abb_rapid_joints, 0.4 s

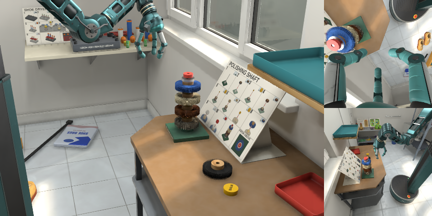R joints -50 35 87 -42 -109 -118, 434 322 338, 0 0 -100, -86 50 0, 55, tips 0 -36 152, 31 18 153, -31 18 153. Torso joints 845. Base. Camera 718 -1119 749, -15 90 -40, 99 17 0
MoveAbsJ [-50.3,34.9,87.0,-41.8,-108.5,-118.2], vmax, fine, tool0;
g_MoveTo 55.3;
Set_thumb [0.0,-36.2,152.2];
Set_index [31.0,17.9,152.8];
Set_middle [-31.0,17.9,152.8];
Set_torso [844.6];
Set_base [0.0,0.0,0.0];

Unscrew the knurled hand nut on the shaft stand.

MoveAbsJ [-50.5,34.7,87.6,-42.0,-108.9,-118.4], vmax, fine, tool0;
g_MoveTo 55.8;
Set_thumb [0.0,-36.5,152.3];
Set_index [31.3,18.0,152.9];
Set_middle [-31.3,18.0,152.9];
Set_base [100.2,0.1,0.1];
